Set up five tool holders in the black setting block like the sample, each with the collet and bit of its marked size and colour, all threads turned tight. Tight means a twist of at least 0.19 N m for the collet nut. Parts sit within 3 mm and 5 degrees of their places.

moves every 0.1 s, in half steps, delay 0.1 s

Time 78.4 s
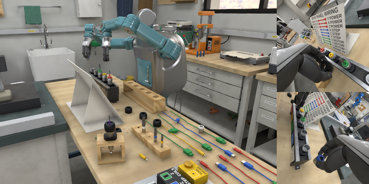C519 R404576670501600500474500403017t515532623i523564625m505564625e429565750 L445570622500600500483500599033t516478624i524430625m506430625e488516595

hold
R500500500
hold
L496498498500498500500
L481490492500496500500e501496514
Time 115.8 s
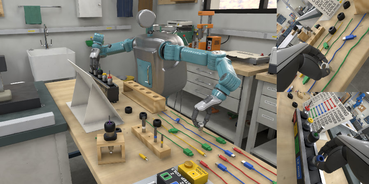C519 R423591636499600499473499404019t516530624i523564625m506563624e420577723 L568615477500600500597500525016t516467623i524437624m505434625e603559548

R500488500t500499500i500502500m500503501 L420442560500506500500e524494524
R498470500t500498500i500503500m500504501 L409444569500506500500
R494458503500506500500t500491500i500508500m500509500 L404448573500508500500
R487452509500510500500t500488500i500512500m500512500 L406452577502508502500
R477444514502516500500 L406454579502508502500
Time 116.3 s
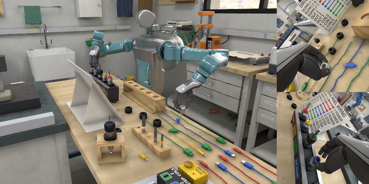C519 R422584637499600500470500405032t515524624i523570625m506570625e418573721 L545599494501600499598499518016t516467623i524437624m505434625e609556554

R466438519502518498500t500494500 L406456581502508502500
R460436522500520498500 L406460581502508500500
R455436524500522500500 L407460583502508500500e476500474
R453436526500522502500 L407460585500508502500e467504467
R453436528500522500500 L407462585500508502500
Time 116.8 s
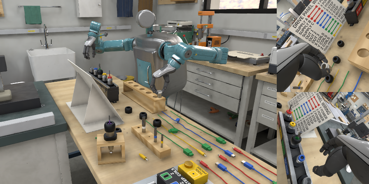C519 R414569642500600501456501410048t515516624i524578625m506578625e417564721 L522589514501600500599499512016t516467623i524437624m505434625e606554551

R451438529500522500500 L409466587502508500500
R449440527500522500500e503448510 L411464590502508500500
R451442527502520500500e505444513 L413466590502508502500
R451446529502520500500e505452509 L413466590500508502500
R453456528500518502500e505460507 L413468592500508500500
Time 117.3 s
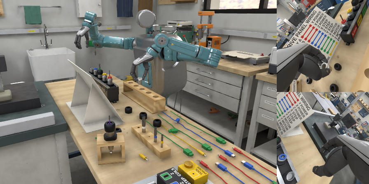C519 R401553649501600501439501421048t515516624i524578625m506578625e417552722 L498579538500600500600500505016t516467623i524437624m505434625e590554538

R460466522500516502500e507464511 L412468594502508500500
R470482517500512502500 L414470596502508502500
R479496512500508500500 L416472594500508502500e365480481
R487502507 L416472596500508500500
L416474598500508500500
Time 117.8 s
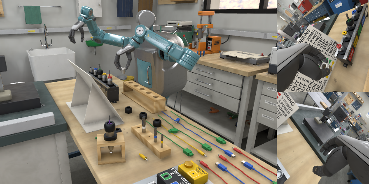C519 R391546655501600501429502430048t515516624i524578625m506578625e418545724 L473570565500600500600500497016t516467623i524437624m505434625e549551528

L418478600500508500500t500480492m501512495
L420478601500508502500
L422480603502508502500
L421482605502508502500e390468557
L423484605500508502500e397466568
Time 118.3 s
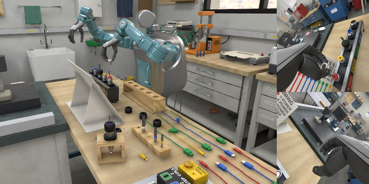C519 R391546655501600501429502430048t515516624i524578625m506578625e418545724 L454564590500600500600500490016t515467623i524437624m507434625e520545535

L425486605500508502500e404468577
L425492607500508502500
L425496607502508502500
L429500610502508502500
L431508610500508502500
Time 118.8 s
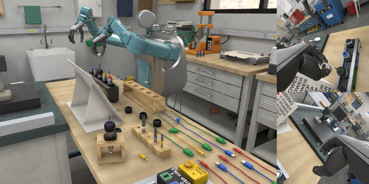C519 R391546655501600501429502430048t515516624i524578625m506578625e418545724 L432562621501600500598499483016t515467623i524437624m507434625e491538561

L433518610500508502500e448486599
L435530606500508502500e464470597
Re500502500 L446546595502508502500e477470586
L456562578502506502500e481494570
L471568551502506502500e484516543
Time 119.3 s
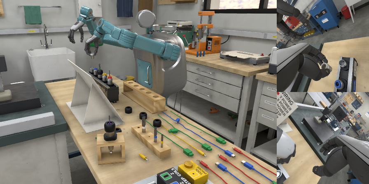C519 R391546655501600501429501430048t515516624i524578625m506578625e418545724 L417568647501600499597499476016t515467623i524437624m507434625e483533583

L483564526
L493540507502502502500
hold
hold
Lt502479492i498509497
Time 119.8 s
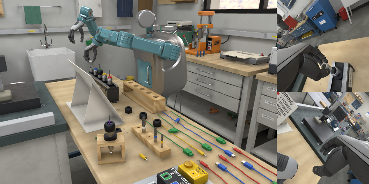C519 R391546655501600501429501430048t515516624i524578625m506578625e418546724 L413580654500600500596500474016t515467623i524437624m507434625e480537589

L500502500
L502514502
L504526504
L502530504502502500500
L500526502
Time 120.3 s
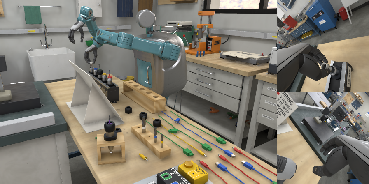C519 R391546655501600501429501430048t515516624i524578625m506578625e418546724 L413584655500600500596500474016t515467623i524437624m507434625e479538588

L500522500
L500522498
L500520500
L500518500
hold
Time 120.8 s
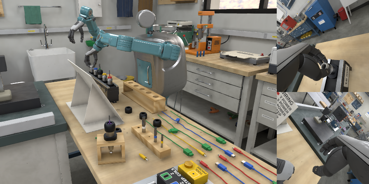C519 R391546655501600501429501430048t515516624i524578625m506578625e418546724 L413590655500600501596500473016t515467623i524437624m507434625e479542587

L500506500t503479492
L500506500
hold
Lt502484494i498506498m499509497
Lt500494498i499502499m500503499
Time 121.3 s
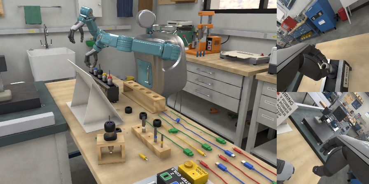C519 R391546655501600501429501430048t515516624i524578625m506578625e418546724 L413590655499600501596501473017t516467623i524437624m507435624e479542587

Lt500501500i500499500m500499500
Lt500501500
L500500498
L500476496498498498500i500499500m500498501
L503450490498496498500e508468501
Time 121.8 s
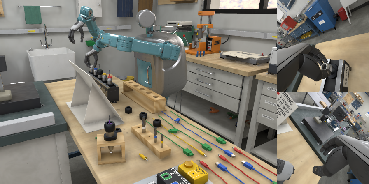C519 R391546655501600501429501430048t515516624i524578625m506578625e418546724 L413589655500600500596500473021t516470624i524436624m507433624e479541587

L515434471500490500500e516458479
L528434444500486500500t499502500e527454450
L540446418500484500500t499503501i500499501m500501501
L550458398500480500500t499503501i500498501
L555470387500480498500m500500501
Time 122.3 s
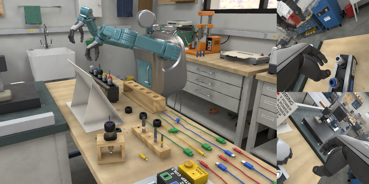C519 R391546655501600501429501430048t515516624i524578625m506578625e418546724 L420575641499600500599501484023t516472624i524434625m506433625e484533578

L558480385500480498500t500501500e563482408
L558486383498480498500t500501500
L558490383498480498500
L558494383500480498500
L558498383500478498500e585504428
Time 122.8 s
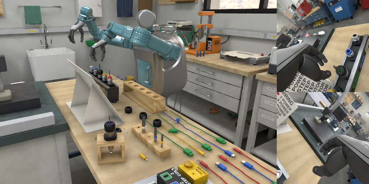C519 R391546655501600501429501430048t515516624i524578625m506578625e418546724 L435570610499600500600501502025t515473624i524433625m506433626e501529554

L558500383498478498500
L558500383498480498500
L558502383498480498500
L558506383500480498500
L556506383500480498500e600524464
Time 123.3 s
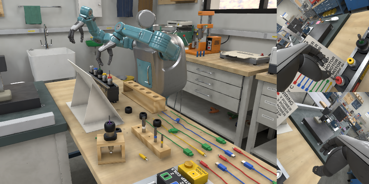C519 R391546655501600501429501430048t515516624i524578625m506578625e418546724 L450570579500600500598500521025t515473624i524433625m506433626e525533536

L556506383498480498500
L558506385498480500500
L558510385498480500500
L558512385498480498500
L556512385500478498500
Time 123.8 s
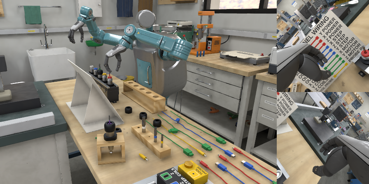C519 R391546655501600501429501430048t515516624i524578625m506578625e418546724 L467573545500600500591500541025t515473624i524433625m506433626e555544529

L556512385500478500500
L558514385498480500500
L558514385498480500500
L556514385498480500500
L556516385498480500500
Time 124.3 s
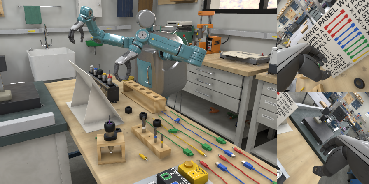C519 R391546655501600501429501430048t515516624i524578625m506578625e418546724 L482576514500600500582500557025t515473624i524433625m506433626e571551531

L556518385500480498500
L558520385500480498500
L555520387498478500500
L555522387498478500500
L555524387498480500500e500498498
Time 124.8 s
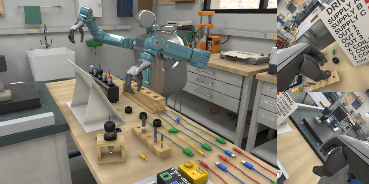C519 R391546655501600501429501430048t515516624i524578625m506578625e418546724 L496581486501600500571499570025t515473624i524433625m506433626e576554532

L555526387498480500500e490496495
L555528389498480500500e481496492
L553532391498480500500e469496489
R500500500 L546534396498480500500e455494488
L538538417498484500500
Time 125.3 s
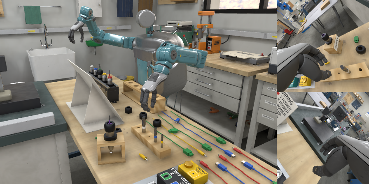C519 R391546655501600501429501430048t515516624i524578625m506578625e418546724 L512590454501600501555499583025t515473624i524433625m506433626e569553530

L526536442496488500500
L513524469
L503508490498498500500
hold
hold
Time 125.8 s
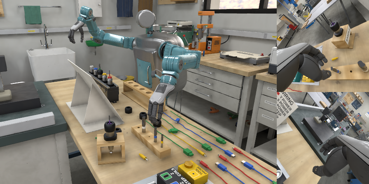C519 R391546655501600501429501430048t515516624i524578625m506578625e418546724 L516595446501600500551500586025t515473624i524433625m506433626e564553529

L494524499500498502500t500498500i500502500m500502500
L490550497t500496499m500503499
L494560497t500498500m500502500
L498554500t500497499m500502499
L500548502t500500501i500502500m500502500
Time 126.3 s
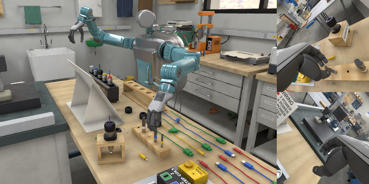C519 R391546655501600501429501430048t515516624i524578625m506578625e418546724 L515606446500600500550500587020t515471624i524435625m506435625e564557529

L500540500t500499500i500501500m500501500
L500524500t500496499i499503499m500502499
Lt500496500i500505500m500504500
hold
L500500500t500498501m500503501
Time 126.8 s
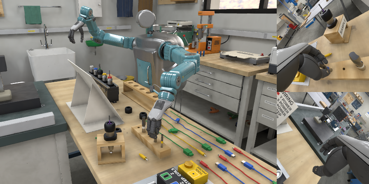C519 R391546655501600501429501430048t515516624i524578625m506578625e418546724 L514611446500600500550500587013t515467624i524439625m506439625e564558529

Lt500497500i500505500m500504500
L500500500500502500500t500496500i500505500m500505500
L500500500t500495500i500505500m500505500
Lt499500500i500506500m500502500
Lt500497499i499501499m500501499
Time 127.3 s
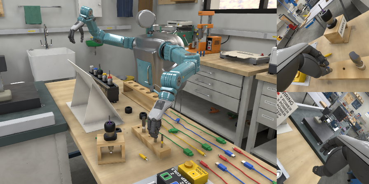C519 R391546655501600501429501430048t515516624i524578625m506578625e418546724 L515611446500600500551500586005t516465625i524445626m507444626e564558529

Lt500493497i499502498m500503498
L500496500t501488496i499502498m500504498
L500472500t501491497
L498442502
L493418513500504502500i499504499
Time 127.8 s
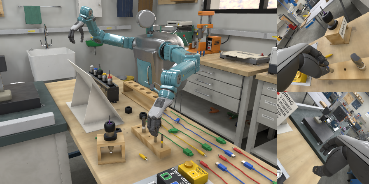C519 R391546655501600501429501430048t515516624i524578625m506578625e418546724 L514606446500600500551500586003t516463624i524446625m507444625e564557529

L485404531500508500500m499505498
L475404554500512500500t501491497m499505497
L467412573502512500500
L459422588502512500500i499504498m500506497
Re500500502 L452430596500512500500e523486508
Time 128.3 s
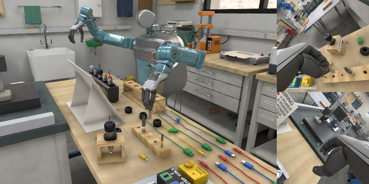C519 R391546655501600501429501430048t515516624i524578625m506578625e418546724 L508584459500600500558501581003t516463624i524446625m506444625e570553530

L450440602500512500500
L449446606502512500500
L449454606502512498500
L445458607502514500500
L445462611502514500500
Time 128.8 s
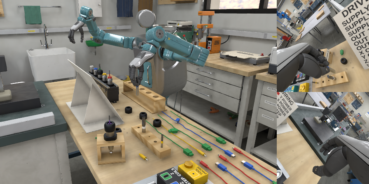C519 R391546655501600501429502430048t515516624i524578625m506578625e418546724 L495569486500600499566501575003t516463624i524446625m507444625e573551531

L445464613502512500500
L445466611502512500500e468472497
L445470611502514500500e460468496
L445472613502514498500e456464498
L445476613502512498500
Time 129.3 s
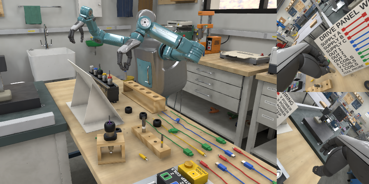C519 R391546655501600501429502430048t515516624i524578625m506578625e418546724 L480559519500600499576501565003t516463624i524446625m507444625e564543530

L445476613502512500500
L447478613502512500500
L445480613502512500500
L445484613502514500500e428458515
L445486613500514500500e428456521
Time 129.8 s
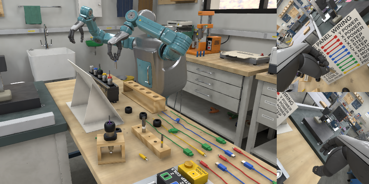C519 R391546655501600501429501430048t515516624i524578625m506578625e418546724 L466554546500600500582500558003t516463624i524446625m507444625e550536531

L447486613500512500500e419458528
L445488613502512500500e416462534
L445492613502512500500e418464540
L445494613500512502500e417466548
L445496613500512502500e418468556
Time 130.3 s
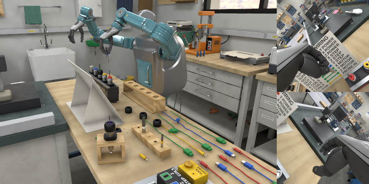C519 R391546655501600501429501430048t515516624i524578625m506578625e418546724 L450551579500600500588500547003t516463624i524446625m507444625e524523542

L445500613500512500500e417476562
L445504613502512500500e421482567
L445510613502514502500e427486571
L445514613500514502500t499491497i499503499
L447520611500512502500
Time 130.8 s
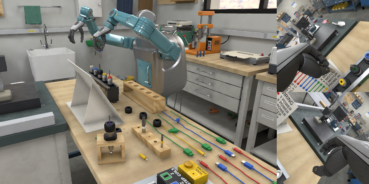C519 R391546655501600501429501430048t515516624i524578625m506578625e418546724 L436553610500600500593500536003t516463624i524446625m507444625e503518561

L447528609502512500500
L450542602502512500500
L457554588500512502500e453520568
L470560559500510502500e468522543
L485556533500508502500e480522518
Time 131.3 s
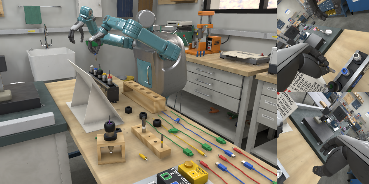C519 R391546655501600501429501430048t515516624i524578625m506578625e418546724 L424565634500600500596500527003t515463624i524446625m507444625e489522580

L493536511
hold
hold
hold
hold
L502514502500500504500
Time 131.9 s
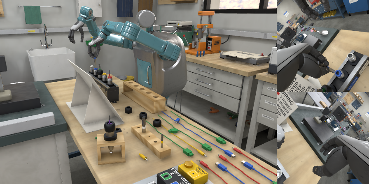C519 R391546655501600501429501430048t515516624i524578625m506578625e418546724 L423569636500600500597501525003t515463624i524446625m507444625e487524580

L504528504497500508500
L504530504
L502522502
L500518500
L500516500
